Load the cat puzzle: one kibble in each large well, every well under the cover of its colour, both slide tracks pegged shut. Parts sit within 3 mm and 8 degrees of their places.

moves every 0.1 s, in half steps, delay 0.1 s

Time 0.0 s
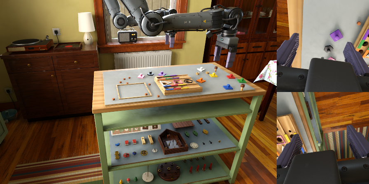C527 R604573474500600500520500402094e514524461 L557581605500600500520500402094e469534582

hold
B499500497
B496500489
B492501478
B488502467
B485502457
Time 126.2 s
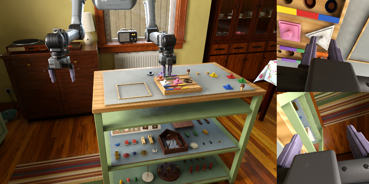C527 R399600483500600500400500492094e397550575 L544609521500600500402500479026e524563611

B553507502
B558507502
B562508502
B564508502
B564508502
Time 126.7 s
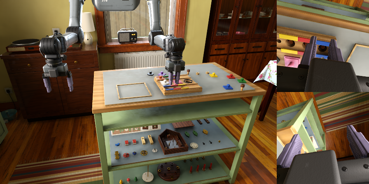C527 R407600452500600500400500492094e403550546 L551609491500600500402500478026e530563583

B561508502
B556507502
B548506502
B540505501
B530504501
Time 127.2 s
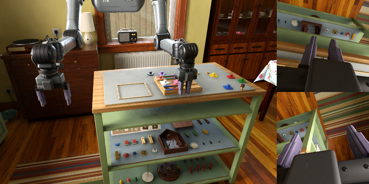C527 R414600421500600500400500491094e410550514 L558609461500600500403500478026e537563552

B519502501
hold
hold
hold
hold
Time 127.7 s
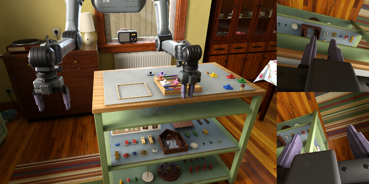C527 R416600415500600500400500491094e412550505 L560609455500600500403500478026e539563543

hold
hold
hold
L520500516500502500503
L543502533500504500500
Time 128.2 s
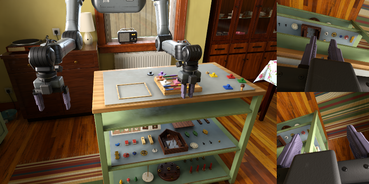C527 R416600414500600500400500491094e412550505 L560609455500600500402500478026e539563543

L564504552500506500500
L570504558500506500500
L547502539
hold
hold
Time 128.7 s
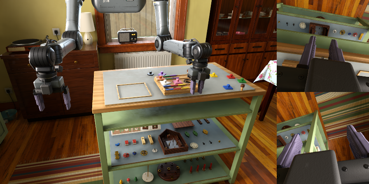C527 R416600415500600500400500491094e412550505 L574610467500600499402500482029e539564550

hold
hold
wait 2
R500498500 L500502500
R500492500e500492500 Le500492500
R500484500e500484500 Le499484502
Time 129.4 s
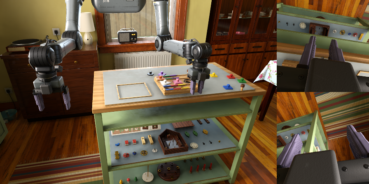C527 R416600414500600500400500491094e412550505 L574610466500600500402500482029e540564550

R500478500e500476500 Le499476502
R500472500e500470500 L500502500e497470501
R500466500e500466500 Le497466501
R500464500e500462500 Le500462500
R500462500e500460500 Le500460500
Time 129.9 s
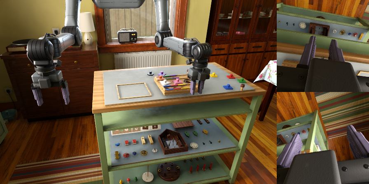C527 R416593414500600500400500491094e412543505 L574610467500600500402500482029e539557550

R500462500e500462500 Le498462499
R500464500e500464500 Le499464497
R500468500e500468500 Le501468498
R500474500e500472500 L500498500e501472498
R500480500e500480500 Le501480498
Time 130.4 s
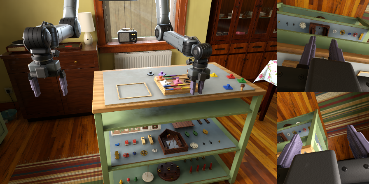C527 R416583414500600500400500491094e412533505 L574610466500600500402500482029e539547550

R500488500e500488500 L500498500
hold
hold
L505500504
L534500528500504500500
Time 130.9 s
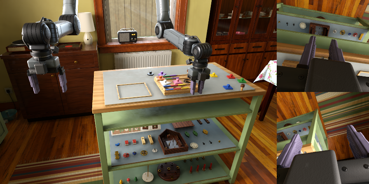C527 R416580414500600500400500491094e412530505 L574610466500600500402500482029e539544550

L567502555500506500500
L583504568500506500500
L584504566500508500500
L584504566500508500500
L584504566500508500500
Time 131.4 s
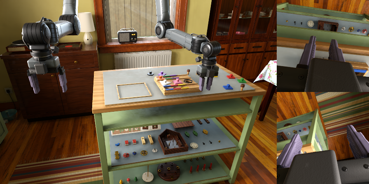C527 R416580414500600500400500491094e412530505 L591611480500600500401500487029e540545555

L583504568500506500500
L582502567501506498500
L582502565501508498500
L584504566500508500500
L584504566500506500500
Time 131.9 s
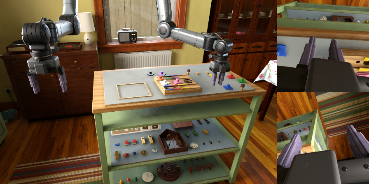C527 R416580414500600500400500491094e412530505 L614612498500600499400500494029e546544556

L584502566501506498500
L582502567503508499500
L582504567502508501500
L584504566500506500500
L584502566500506500500
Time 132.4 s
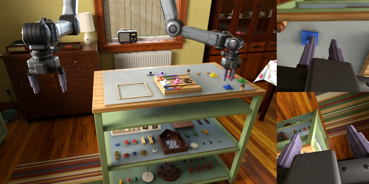C527 R416580414500600500400500491094e412530505 L637613517500600500400500501029e559542557

L582502565500506500500
L582502565501508498500
L583504568501508498500
L582504565500506500500
L571506555500506500500
